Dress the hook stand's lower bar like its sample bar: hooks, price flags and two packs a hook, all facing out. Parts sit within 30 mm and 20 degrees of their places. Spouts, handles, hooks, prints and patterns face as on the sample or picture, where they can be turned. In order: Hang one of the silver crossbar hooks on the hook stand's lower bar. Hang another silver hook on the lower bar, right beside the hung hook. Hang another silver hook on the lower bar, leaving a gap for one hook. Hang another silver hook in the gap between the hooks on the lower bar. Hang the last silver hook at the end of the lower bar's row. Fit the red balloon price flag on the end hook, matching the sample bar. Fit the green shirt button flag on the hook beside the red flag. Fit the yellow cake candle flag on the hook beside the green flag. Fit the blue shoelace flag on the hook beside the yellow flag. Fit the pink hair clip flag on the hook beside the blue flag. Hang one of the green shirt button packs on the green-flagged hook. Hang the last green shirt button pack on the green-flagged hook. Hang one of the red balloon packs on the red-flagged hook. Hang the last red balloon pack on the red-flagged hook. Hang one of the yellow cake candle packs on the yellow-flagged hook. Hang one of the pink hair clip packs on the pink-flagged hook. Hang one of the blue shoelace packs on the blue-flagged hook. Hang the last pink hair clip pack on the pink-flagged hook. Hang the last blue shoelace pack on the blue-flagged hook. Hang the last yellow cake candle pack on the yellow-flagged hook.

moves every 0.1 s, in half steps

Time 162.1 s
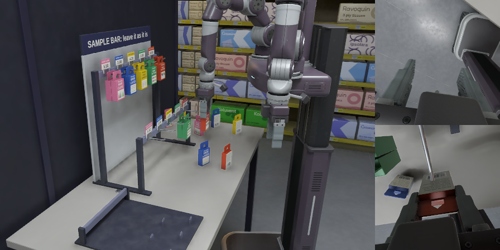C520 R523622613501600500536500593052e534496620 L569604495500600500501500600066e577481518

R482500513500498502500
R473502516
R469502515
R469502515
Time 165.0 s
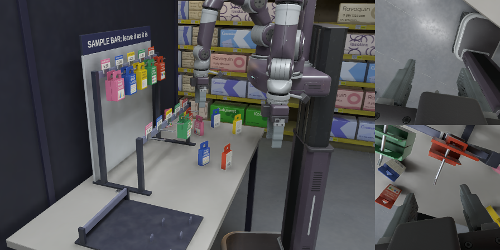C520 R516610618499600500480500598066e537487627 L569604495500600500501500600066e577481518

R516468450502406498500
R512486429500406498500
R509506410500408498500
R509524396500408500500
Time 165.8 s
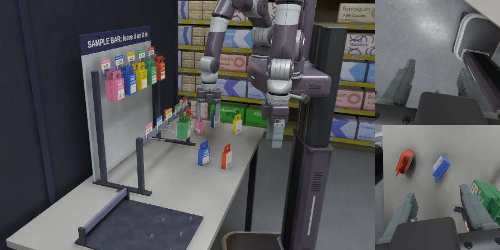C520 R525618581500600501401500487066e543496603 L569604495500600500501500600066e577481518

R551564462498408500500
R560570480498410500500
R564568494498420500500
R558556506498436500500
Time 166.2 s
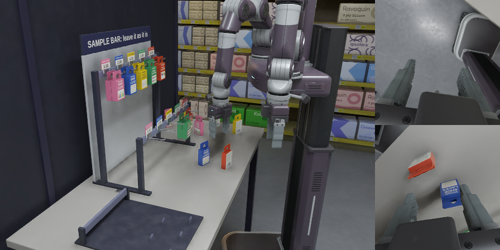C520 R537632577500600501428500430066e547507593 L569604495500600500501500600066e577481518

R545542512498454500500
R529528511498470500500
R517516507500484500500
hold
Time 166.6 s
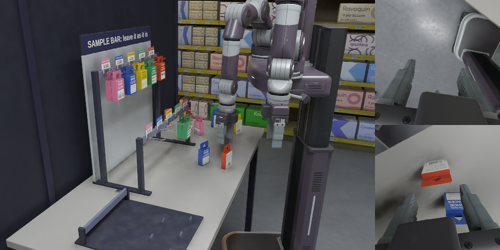C520 R543638579500600500444500417066e549512590 L570604495500600500501500600066e578481518

hold
hold
R506506499
R511516498498502500497
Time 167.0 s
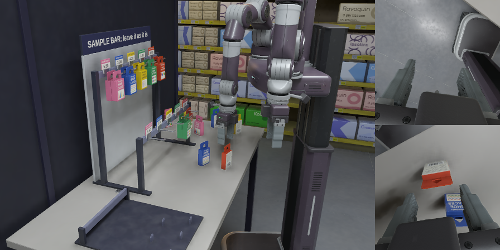C520 R543638578500600500443500418066e550513590 L569604495500600500501500600066e577481518

R509528497
R507538497
R504542499
R502540502498500500496
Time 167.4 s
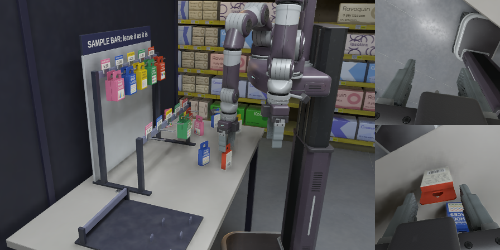C520 R544647578500600500443500418066e550520587 L569604495500600500501500600066e578481518

R500532502
R502524502500500500497
hold
R500502502498500500497
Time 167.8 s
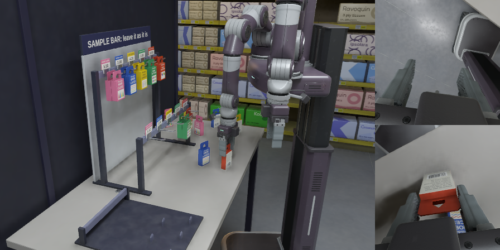C520 R544651578500600500443500418056e549526587 L569604495500600500501500600066e578481518

hold
R502498502500500500497
hold
R502500502500500500497
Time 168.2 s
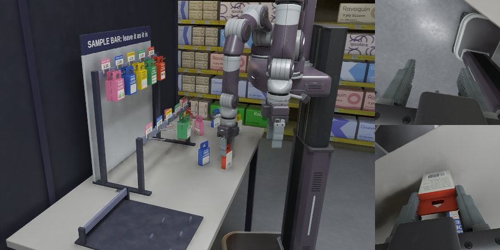C520 R544651578500600500443500418052e549526587 L569604495500600500501500600066e578481518

hold
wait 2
R500486502
R500470502
R494444497498504500500
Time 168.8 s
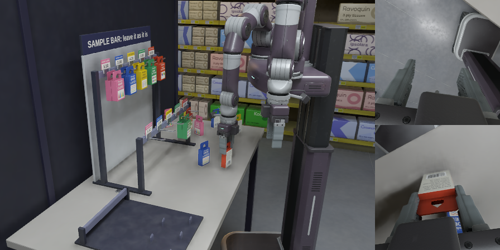C520 R544648578500600500443500418052e550523587 L569604495500600500501500600066e578481518

R487422492500510500500
R477406492500524500500
R470400495500542500500
R471414503500564498500
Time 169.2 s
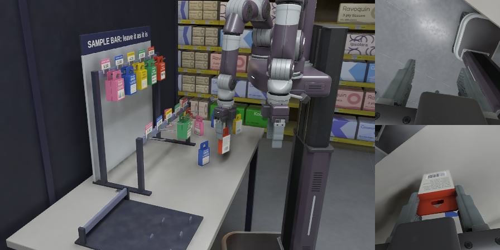C520 R540630576500600499429499430052e550505592 L570604495500600500501500600066e577481518

R473436514500582498500
R478456521500590500500
R482470525500592500500
R481476527500594498500
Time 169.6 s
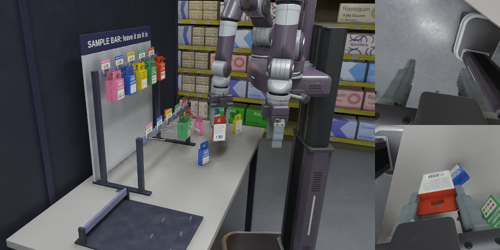C520 R535619580500600499401500487052e549496598 L569604495500600500501500600066e577481518

R481476527500594498500
R483476530500592500500
R485478530500592500500
R484482534500594498500
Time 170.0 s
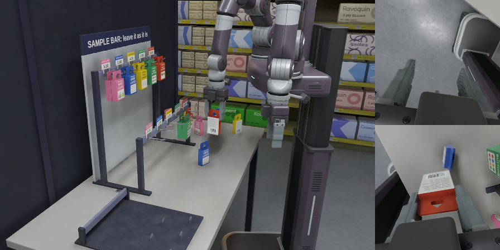C520 R531614585500600499416500555052e547492604 L569604495500600500501500600066e578481518

R483490542500592498500
R482498550500592500500
R482506560502592500500
R484516570500590500500
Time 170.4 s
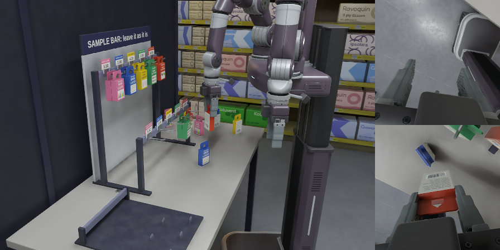C520 R526614595500600499472501596052e543491610 L569604495500600500501500600066e578481518

R485524577500586500500
R488528571500572500500
R492528561500556500500
R494522546500536500500
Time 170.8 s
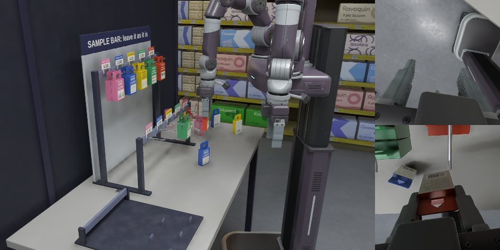C520 R523620610500600499526501597052e536495618 L569604495500600500501500600066e578481518

R497512530502520500500
R502506514502508500500
R503502505500502500500
hold
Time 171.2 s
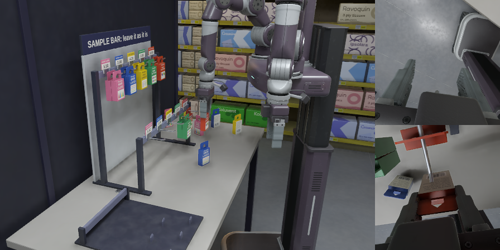C520 R523622614500600500535500594052e533496620 L569604495500600500501500600066e577481518

hold
R488500508
R476500512
R467500513
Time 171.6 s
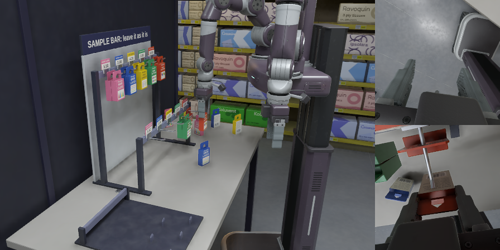C520 R520622615500600499535500594052e532497622 L569604495500600500501500600066e578481518

R467500515
R467502517502498502500
R469506515
R476510512
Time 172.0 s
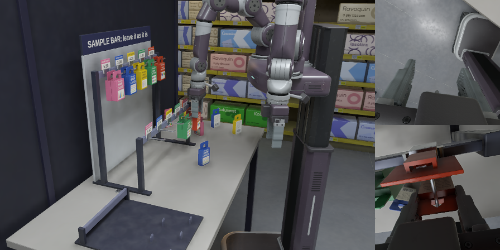C520 R512623617500600500535500594052e529498625 L569604495500600500501500600066e577481518

R484510510
R491506507
hold
hold
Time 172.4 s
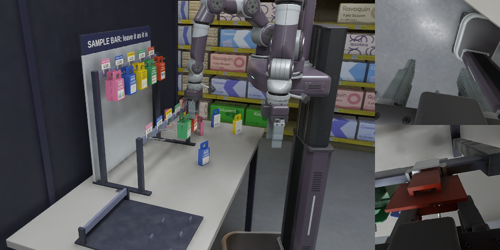C520 R510625618500600500534500594052e527500626 L569604495500600500501500600066e577481518

hold
R504498501500500500514
hold
R502498502
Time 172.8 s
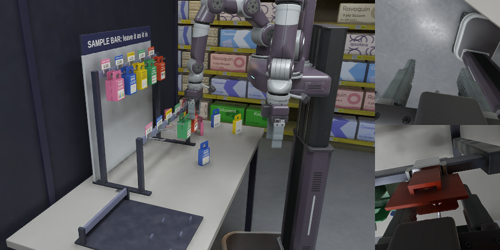C520 R510624618500600500534500594066e528500625 L569604495500600500501500600066e577481518

hold
R508498499
R521496493
R538494490498502500500
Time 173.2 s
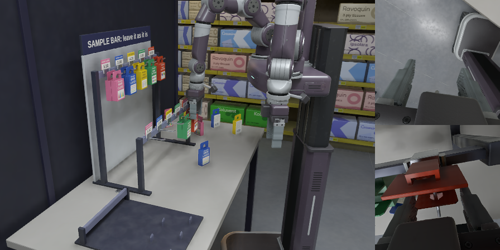C520 R513624617500600500535500594066e528500625 L569604495500600500501500600066e577481518

R553490489
R563484500500506500500
R569474522500514500500
R557468548500524500500e537466535 Le500500498
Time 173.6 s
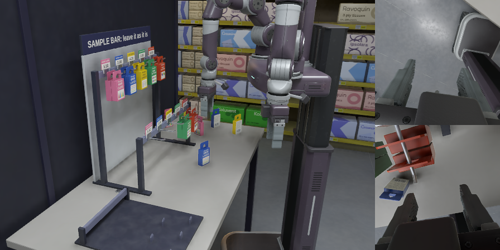C520 R526620619499600500542500591066e534495623 L569604495500600500501500600066e577481518

R532468574500532500500e534468564 Le501500496
R504470596500538498500
R476476609500544498500
R460490617500548498500
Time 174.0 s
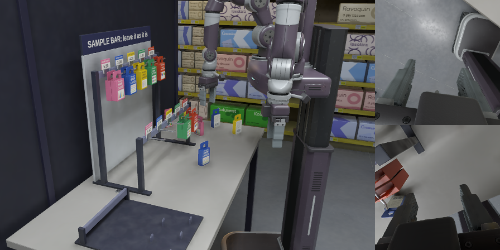C520 R525614640500600499567501574066e537489639 L570604495500600500501500600066e577481517

R456504620500550500500
R458518621500550500500
R460530619502550500500
R462538617502550500500
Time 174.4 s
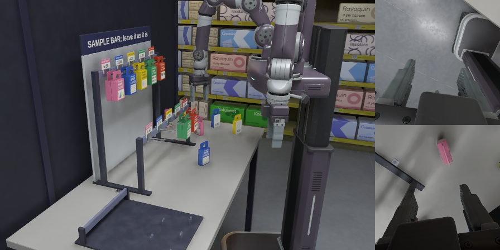C520 R515619664500600499589500545066e533493659 L569604495500600500501500600066e577481517

R462542617502550500500
R462542617502552500500
R462542615504552501500
R462542615504550501500
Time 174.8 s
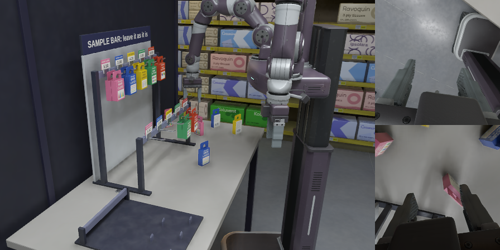C520 R506628688500600499600500508066e529505676 L569604496500600500501500600066e577481517

R462542615502550500500
R466540608502548500500
R470534596502542500500
R475526575504532503500
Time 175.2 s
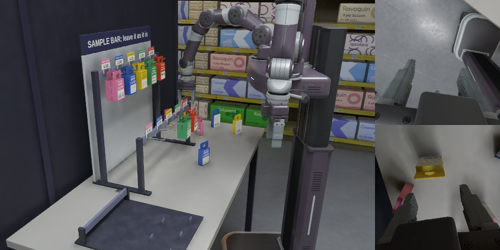C520 R498636710501600499597499475066e529519689 L569604496500600500501500600066e577481517

R486516550504522503500
R493508527502512500500
R498502512
hold
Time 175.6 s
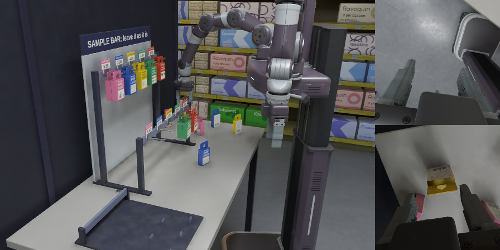C520 R497638715500600500595499468066e529524692 L569604496500600500501500600066e577481517

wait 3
R502498498
R503498496
hold
hold
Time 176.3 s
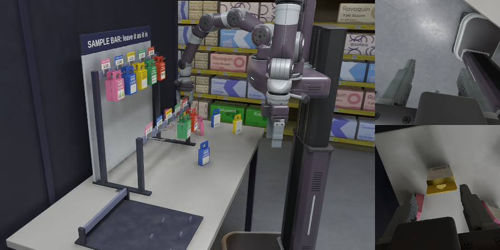C520 R497638714500600500595500468066e529524692 L569604496500600500501500600066e577481517

hold
R505504495500502502500 Le496496489
R508512489500502502497
R506526491502502500500
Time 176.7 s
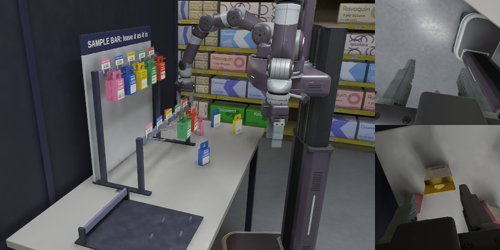C520 R497640713500600500594500467063e529524692 L569604496500600500501500600066e577480516

R505536493
R503538496500502500497
R502538500
R502532500500500502497
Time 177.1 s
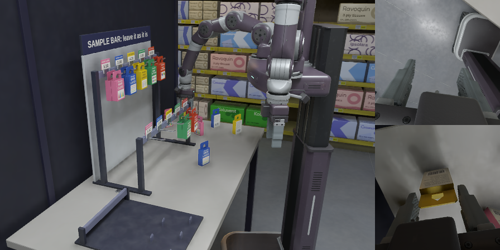C520 R498649712500600500594500466057e528532692 L569604496500600500501500600066e577480516

R502522500
R502510498500500500497
hold
R502498500502500500497
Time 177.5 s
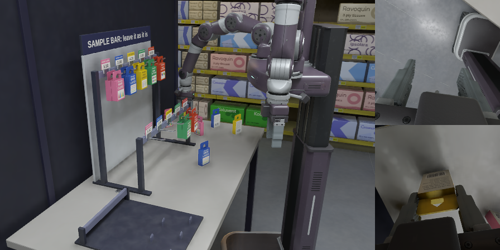C520 R498651712500600500594500466052e528535692 L569604496500600500501500600066e577480516

hold
hold
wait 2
R502484498
R503468494500498500497
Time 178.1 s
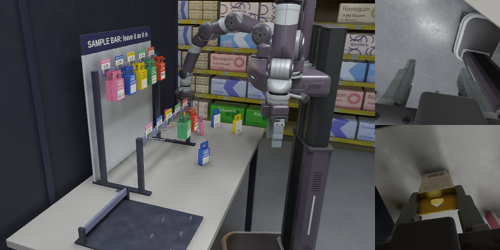C520 R498650712500600500594500466052e528534692 L569604496500600500501500600066e577480516

R506454479500492500496
R511444457500486500508
R517432434498480500500
R522426416498474500500
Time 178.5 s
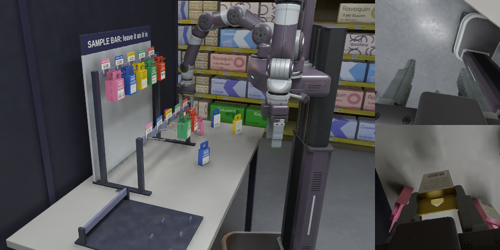C520 R500639704499600501597501475052e528520687 L569604496500600500501500600066e577480516

R525424409498470500500
R526424407498470498500
R526428405498470498500
R531434402498468498500
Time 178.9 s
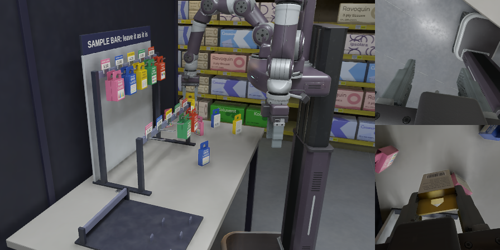C520 R505623684499600501600501497052e530501674 L569604495500600500501500600066e577480516

R533442398498468498500
R536448394498468500500
R540458391498468500500
R543468390498468500500
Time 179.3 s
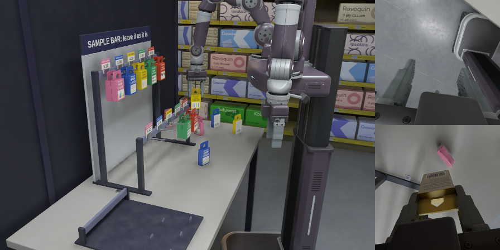C520 R513612662499600501598501521052e535488658 L569604495500600500501500600066e577480516

R547478390498468498500
R549486389498468498500
R547494386498466498500
R541500385498466500500
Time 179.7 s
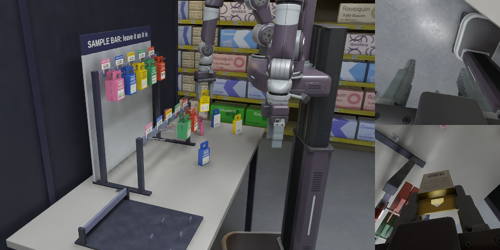C520 R523609638499600501590500544052e539484640 L569604495500600500501500600066e577480516

R530506383498466500500
R518512381498464500500
R502516381498464500500
R487518384496464497500
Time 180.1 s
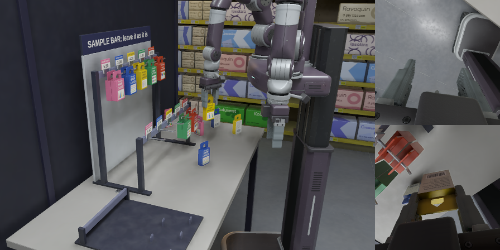C520 R527611613499600502575500566052e543487622 L570604495500600500501500600066e577480516

R470522388496464497500
R455526391498464500500
R444528397498464502500
R439528403498466502500
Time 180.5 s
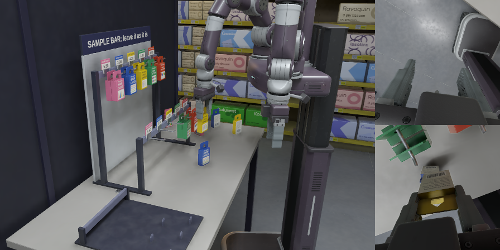C520 R518616589500600501555499584052e540496608 L569604495500600500501500600066e577480516

R443526413498470502500
R452522425498474502500
R464514447498482502500
R479508468498488502500
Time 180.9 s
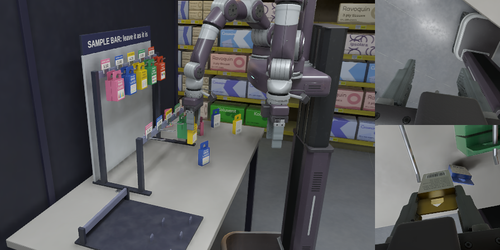C520 R508621573500600501538499592052e537507600 L569604495500600500501500600066e577480516

R492502487
hold
R500498500500500500500
hold
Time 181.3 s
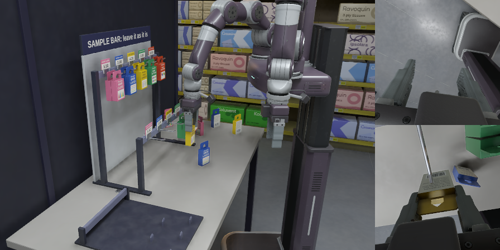C520 R506622571500600500536500593052e537509600 L569604495500600500501500600066e577480516

R502500502
R501500504
R491500507
R478502511
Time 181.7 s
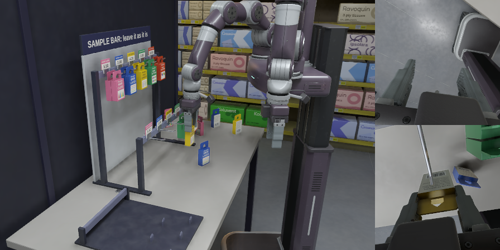C520 R506622571500600500536500593052e536510600 L569604495500600500501500600066e577480516

R469500515
R465500516
R465502516
R465504516
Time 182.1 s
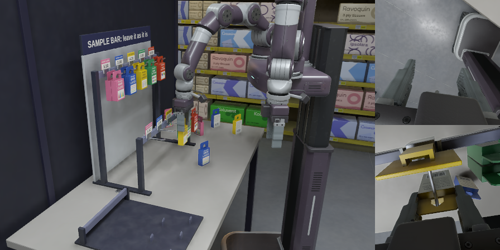C520 R498623574500600500536500593052e532512602 L569604495500600500501500600066e577480516

R463504518
R463502518
R469504515
R480508511
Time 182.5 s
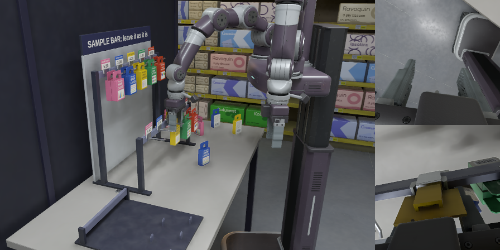C520 R490624577500600500536500593052e528516605 L569604495500600500501500600066e577480516

R491506507
hold
hold
hold
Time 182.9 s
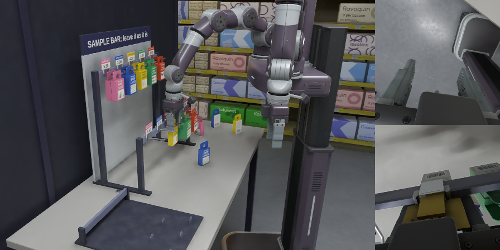C520 R488625577499600500536500593052e527518605 L569604495500600500501500600066e577480516

R503500505500500498514
hold
hold
hold
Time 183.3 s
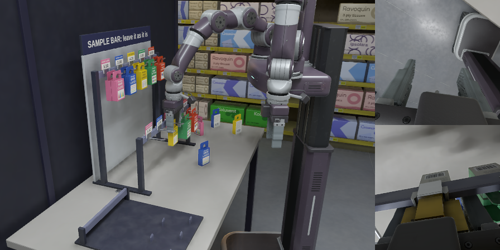C520 R488625578500600500536500593066e527518606 L569604495500600500501500600066e577480516

R504498499
R515496494
R532492491
R555482489500504500500
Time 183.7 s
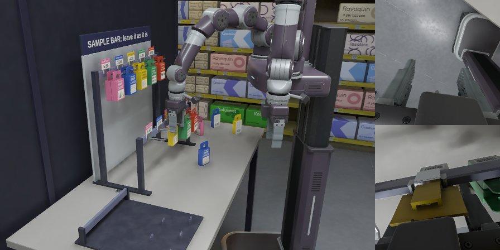C520 R493624576500600500536499593066e529516604 L569604495500600500501500600066e577480516

R577468491500508500500
R591452503498514500500
R600438519498520500500
R600432533500522500500
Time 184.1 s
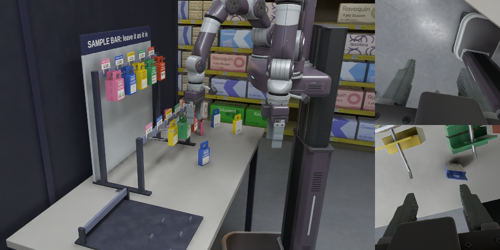C520 R512613578499600499547501588066e539501604 L569604495500600500501500600066e577480516

R596432546500524498500
R584436567500524498500
R569444585500524498500
R543458605503522496500
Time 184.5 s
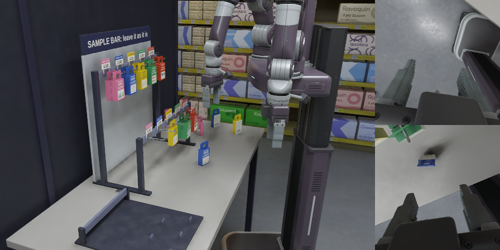C520 R528601593499600499562501579066e551483613 L570604495500600500501500600066e577480516

R517472618503520496500
R491486624502518498500
R473498623502514498500
R461508621502510498500
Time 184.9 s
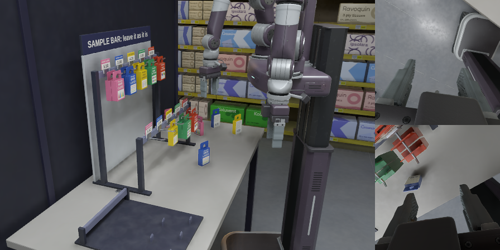C520 R525599619500600499571500571066e549477628 L570604495500600500501500600066e577480516

R452514616502506500500
R444518614502506500500
R442520614
R442520614504504501500
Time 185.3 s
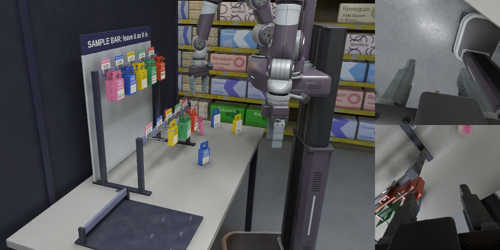C520 R513603642501600499573500568066e541481643 L569604495500600500501500600066e577480516

R442522614504506503500
R440524614
R441528612502504500500
R441534608502504500500
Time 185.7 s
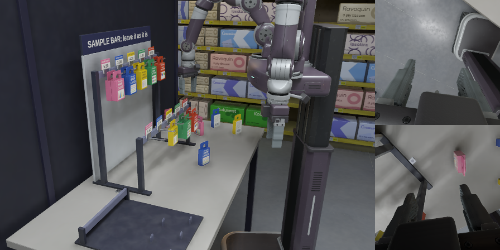C520 R500609665501600499576500566066e533489658 L569604495500600500501500600066e577480516

R442542606
R440550602504504503500
R441556596
R442564592
